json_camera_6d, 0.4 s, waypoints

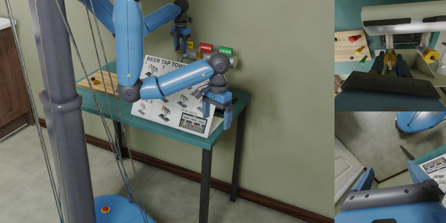R 180 31 1403, 2 86 50, -64 -37 67, 94. L 66 -307 1921, 0 86 50, 72 34 -60, 35. Base. Camera 969, -1 -86 -50
{"right": {"position": [0.180, 0.031, 1.403], "rotation": [-0.764, 0.340, -0.548, -0.645, -0.371, 0.668], "gripper": 0.094}, "left": {"position": [0.066, -0.307, 1.921], "rotation": [0.689, -0.365, 0.626, 0.725, 0.345, -0.597], "gripper": 0.035}, "base": [0.000, 0.000, 0.000]}

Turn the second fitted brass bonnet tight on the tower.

{"right": {"position": [0.180, 0.031, 1.403], "rotation": [-0.764, 0.341, -0.548, -0.645, -0.371, 0.668], "gripper": 0.094}, "left": {"position": [0.066, -0.309, 1.920], "rotation": [0.689, -0.365, 0.626, 0.725, 0.345, -0.597], "gripper": 0.050}, "base": [0.000, 0.000, 0.000]}
